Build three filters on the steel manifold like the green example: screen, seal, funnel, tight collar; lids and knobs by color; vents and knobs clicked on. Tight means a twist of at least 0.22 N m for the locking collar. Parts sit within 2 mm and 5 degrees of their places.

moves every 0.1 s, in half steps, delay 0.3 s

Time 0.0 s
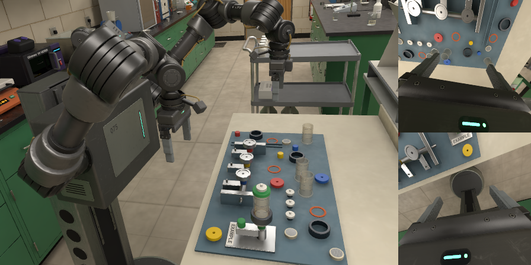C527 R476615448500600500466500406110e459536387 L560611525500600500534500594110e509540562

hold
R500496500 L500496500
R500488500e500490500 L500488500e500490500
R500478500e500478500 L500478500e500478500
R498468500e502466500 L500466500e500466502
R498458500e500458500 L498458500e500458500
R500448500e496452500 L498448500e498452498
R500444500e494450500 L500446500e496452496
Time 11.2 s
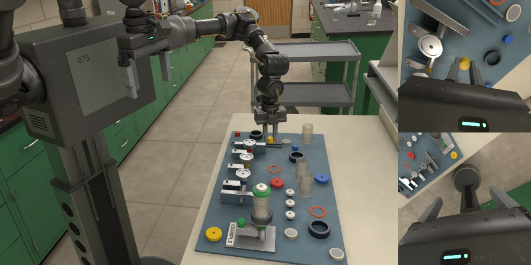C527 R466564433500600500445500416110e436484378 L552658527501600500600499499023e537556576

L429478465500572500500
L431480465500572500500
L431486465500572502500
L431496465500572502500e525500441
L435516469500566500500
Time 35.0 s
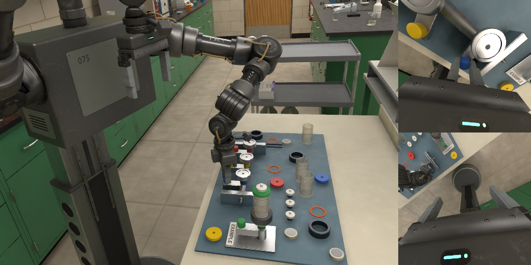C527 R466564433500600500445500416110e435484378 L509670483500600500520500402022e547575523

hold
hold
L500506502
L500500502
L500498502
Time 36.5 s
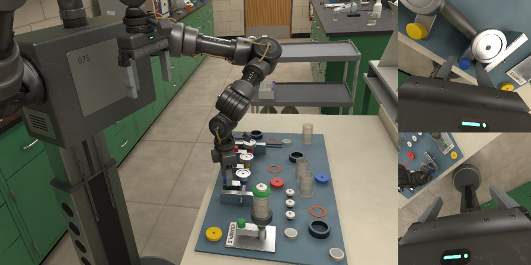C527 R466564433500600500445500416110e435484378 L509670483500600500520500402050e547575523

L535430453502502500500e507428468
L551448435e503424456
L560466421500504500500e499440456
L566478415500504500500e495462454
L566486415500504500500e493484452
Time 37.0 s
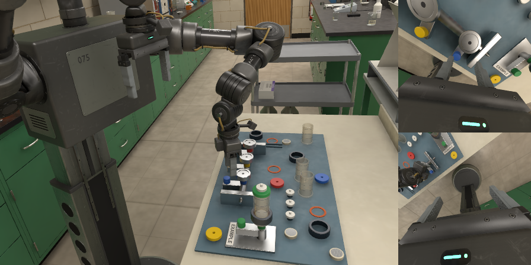C527 R466564433500600500445500416110e436484378 L514655477500600500519500402050e549563520

Re496500500 L566490413500504500500e491488450
L566492415498504500500e489490446
L566492413498504500500
L566500417500504498500
L564510417500504498500
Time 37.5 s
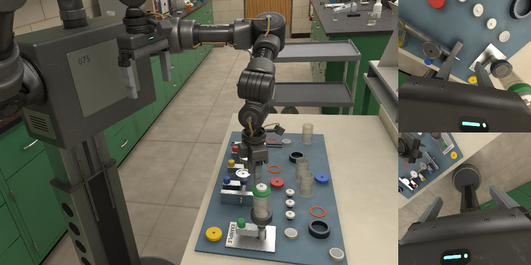C527 R466564433500600500445500416110e435485378 L531650455500600500516500401050e548554507

L559532425
L549550437500502498500
L533562459
L518560480
L508548492
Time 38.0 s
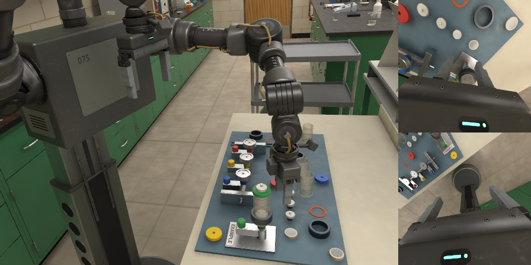C527 R466564433500600500445500416110e435484378 L547654434499600500513500401050e542555490

L502530500
L500514500
hold
hold
hold
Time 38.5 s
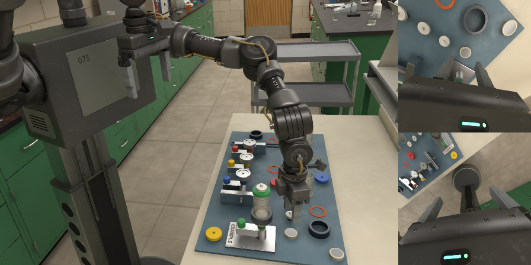C527 R466564433500600500445500416110e435484378 L551665430500600500512500401050e536565481

L500522500
L500544500
L498564502
L500568500
L500554500
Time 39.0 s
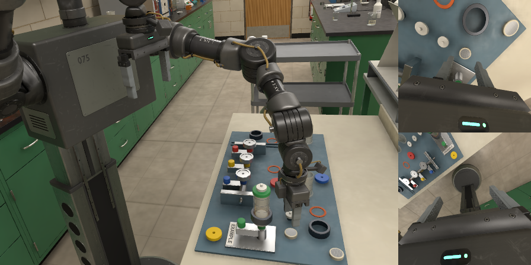C527 R466564433500600500445500416110e435484378 L551668430500600500512500401050e536566480

L500532500498502500500
L500514500
L500506502500500500500
L500500500
hold
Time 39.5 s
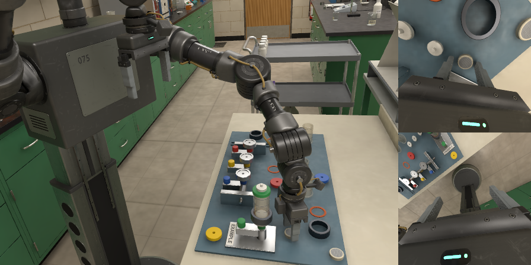C527 R466564433500600500445500416110e435484378 L551681430500600500512500401050e531577477

hold
L500500500500500500474
hold
hold
hold
hold
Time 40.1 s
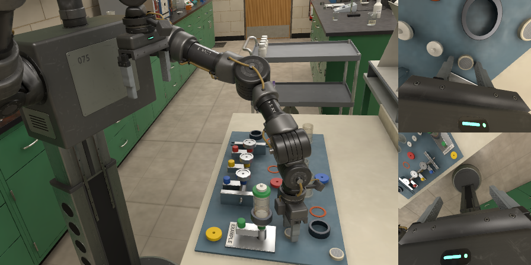C527 R466564433500600500445500416110e435484378 L551681430500600500512500401042e531577477

L500496500
L500484500
L500466500
L500436500
L498410502
L494394510
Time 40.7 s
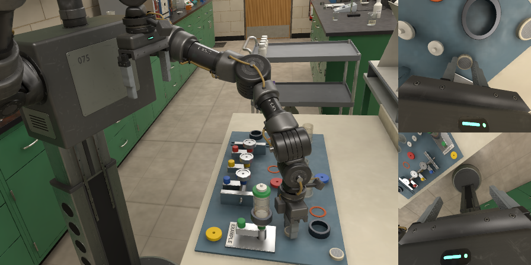C527 R466564433500600500445500416110e435484378 L551679430500600500512500401034e531577477

L486394524
L471418553
L456448581
L446474599e536474595
L442490603e530488589
